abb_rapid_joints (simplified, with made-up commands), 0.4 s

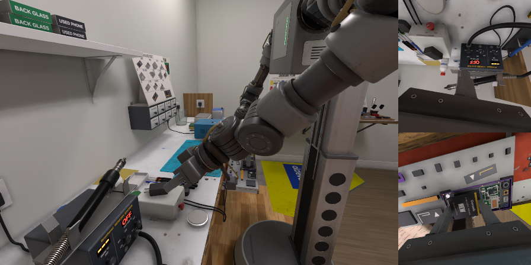R joints 20 23 -81 97 -64 -63 -34, 214 -127 49, 0 0 -100, -7 -100 0, 61. L joints 34 76 -87 110 13 -30 69, 474 461 259, 75 -6 -66, 19 97 13, 0. Torso joints 915. Base. Camera 329 843 528, 16 -94 -30, -99 -16 -3
T_ROB_R: MoveAbsJ [20.4,23.1,-80.6,96.8,-64.1,-63.3,-34.1], v10, fine, tool0;
T_ROB_R: g_MoveTo 61.1;
T_ROB_L: MoveAbsJ [33.7,76.1,-86.5,110.3,12.9,-30.1,69.1], v10, fine, tool0;
T_ROB_L: g_MoveTo 0.0;
Set_torso [914.9];
Set_base [0.0,0.0,0.0];

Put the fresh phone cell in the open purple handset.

T_ROB_R: MoveAbsJ [20.7,24.9,-81.6,96.9,-60.5,-62.2,-37.0], v40, fine, tool0;
T_ROB_R: g_MoveTo 55.5;
T_ROB_L: MoveAbsJ [33.7,76.1,-86.5,110.4,12.9,-30.2,69.1], v10, fine, tool0;
T_ROB_L: g_MoveTo 0.3;
